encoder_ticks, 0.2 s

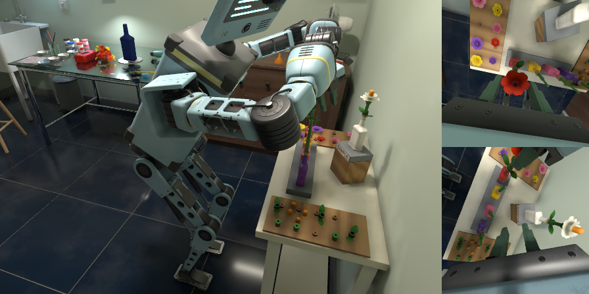R joints 132 29 -73 108 93 -89 -49, 489 -44 1080, 29 29 -91, 70 59 40, 29. L joints 138 32 -85 106 -71 99 -104, 453 118 1040, 0 0 -100, -1 -100 0, 56. Torso joints 364. Base. Camera 429 -973 1479, -25 80 -55, 95 31 1
3552,2377,1218,3276,3110,1036,1487,29,3622,2415,1076,3259,1238,3175,864,56,364,0,0,2048

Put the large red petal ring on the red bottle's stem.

3545,2400,1225,3261,3134,1026,1549,29,3622,2415,1076,3259,1238,3175,863,52,364,0,0,2048
